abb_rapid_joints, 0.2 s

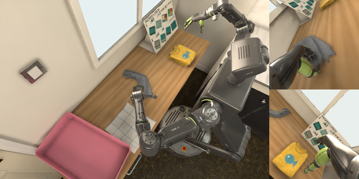R joints 109 84 -70 117 -82 89 -160, 378 -350 268, 0 -1 -100, 96 27 0, 96, tips 15 -12 123, 21 106 124, 4 106 125, -13 107 122, -28 104 102. L joints 100 64 -115 112 99 -37 -17, 441 202 15, 1 -1 -100, -53 85 -2, 38, tips 15 -20 124, 21 -74 125, 4 -73 125, -12 -73 121, -28 -74 109. Torso joints 294. Base. Camera 175 624 980, 30 -39 -87, -80 -60 -1
T_ROB_R: MoveAbsJ [109.3,84.0,-69.6,117.2,-82.4,89.2,-159.5], vmax, fine, tool0;
T_ROB_R: g_MoveTo 96.0;
T_ROB_R: Set_thumb [15.0,-12.1,123.1];
T_ROB_R: Set_index [21.1,105.7,124.2];
T_ROB_R: Set_middle [4.0,106.3,125.3];
T_ROB_R: Set_ring [-12.5,106.7,121.6];
T_ROB_R: Set_little [-28.1,104.4,102.2];
T_ROB_L: MoveAbsJ [100.0,64.2,-114.7,112.5,99.1,-37.0,-17.2], vmax, fine, tool0;
T_ROB_L: g_MoveTo 37.9;
T_ROB_L: Set_thumb [14.8,-20.4,124.3];
T_ROB_L: Set_index [21.2,-73.8,125.4];
T_ROB_L: Set_middle [3.8,-72.8,124.8];
T_ROB_L: Set_ring [-12.4,-72.8,121.4];
T_ROB_L: Set_little [-28.1,-73.6,108.8];
Set_torso [293.7];
Set_base [0.0,0.0,0.0];

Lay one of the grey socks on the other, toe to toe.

T_ROB_R: MoveAbsJ [109.3,83.9,-69.6,117.2,-82.4,89.2,-159.5], vmax, fine, tool0;
T_ROB_R: Set_thumb [14.9,-12.0,123.1];
T_ROB_L: MoveAbsJ [99.8,64.0,-115.0,112.3,98.8,-37.2,-17.0], vmax, fine, tool0;
T_ROB_L: g_MoveTo 30.9;
T_ROB_L: Set_thumb [14.8,-24.4,124.3];
T_ROB_L: Set_index [21.2,-68.8,125.3];
T_ROB_L: Set_middle [3.8,-68.8,124.8];
T_ROB_L: Set_ring [-12.4,-67.8,121.4];
T_ROB_L: Set_little [-27.1,-67.6,108.8];
